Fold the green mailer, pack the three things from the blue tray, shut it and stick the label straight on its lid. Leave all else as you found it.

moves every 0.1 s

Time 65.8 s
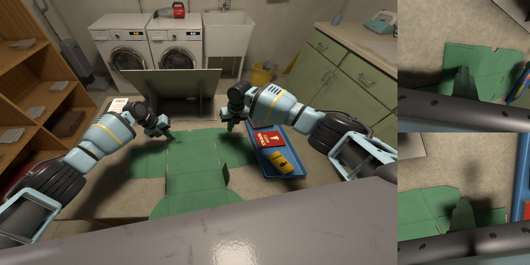C552 R538639363499600500599501512000e588576305 L470643352554584507583445510000e414587277 E490552

R513513503
R502517501
R500516501
R499511500
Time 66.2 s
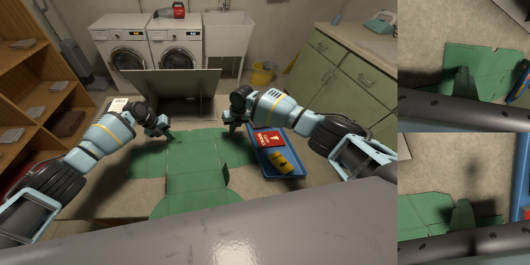C552 R542644364500600500599500512000e589577304 L470643353554584507583445510000e415587278 E490552

hold
hold
R495505500
R491503499
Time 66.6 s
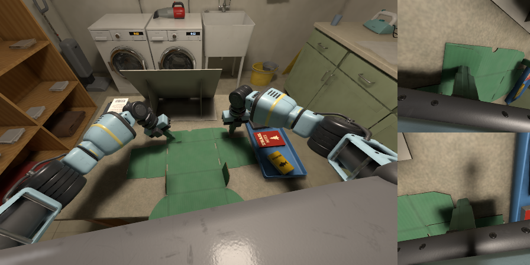C552 R542644364501600500599499512000e588577305 L470643353554584507583445510000e414587278 E490552

R487503499
R488501499
R491495499
R493488500
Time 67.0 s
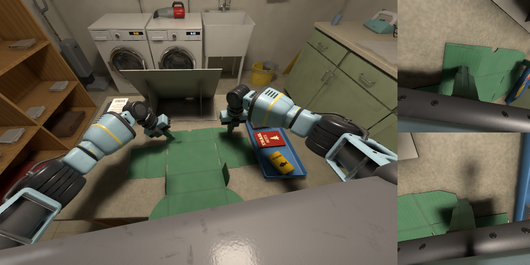C552 R539643363501600500599499511000e587577305 L470643352554584507583446510000e414587277 E490552

R491483500500499499500
R490482499500500496500
R487482499501500494500
R488484499501500495500
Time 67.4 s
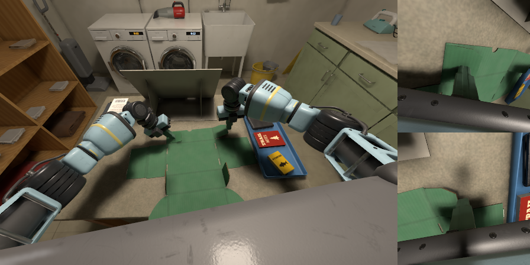C552 R536635363509600501599491512000e585574307 L470643353554584507583446510000e414587277 E490552

R500492501500500500500
R514502502499500505500
R521513503499500507500
R517520503499500508500e516505492
